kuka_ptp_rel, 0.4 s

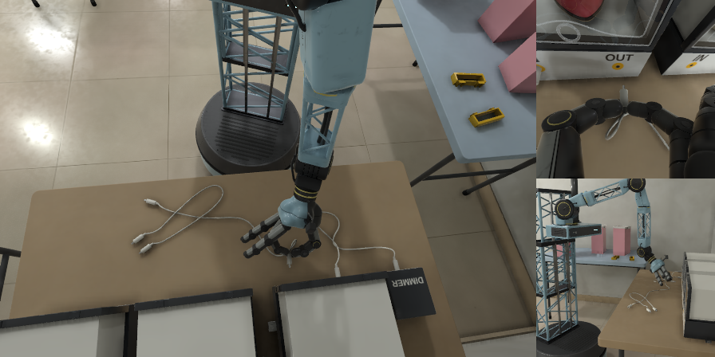R joints -24 65 8 113 33 -50 69, 722 282 53, 75 1 -66, 15 -98 15, 5, tips 0 -16 159, 30 119 162, 0 12 160, -30 126 155. Torso joints 639. Camera 859 191 883, -38 -2 -92, -22 97 7

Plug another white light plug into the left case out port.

PTP_REL {A1 0.66, A2 0.86, A3 -0.29, A4 -1.22, A5 -3.64, A6 0.88, A7 -0.61}
GRIP(0.0)
